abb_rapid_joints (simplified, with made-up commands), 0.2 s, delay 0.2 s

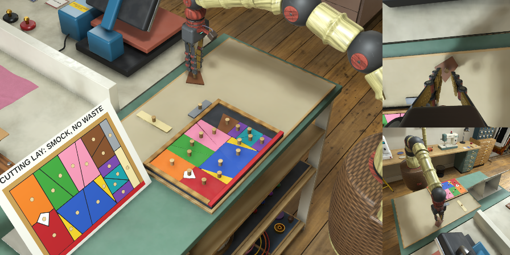R joints -2 51 15 47 0 67 0, 829 27 75, -1 1 -100, 4 -100 -1, 25. Torso joints 243. Base. Camera -300 1231 1354, 50 -52 -69, -73 -69 -1
MoveAbsJ [-1.8,51.5,15.0,46.8,0.5,66.8,-0.5], v10, fine, tool0;
g_MoveTo 25.1;
Set_torso [243.3];
Set_base [0.0,0.0,0.0];

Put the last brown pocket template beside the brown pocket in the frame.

MoveAbsJ [-1.8,52.5,14.8,46.0,0.3,66.2,-1.1], v20, fine, tool0;
Set_base [0.2,0.2,0.0];
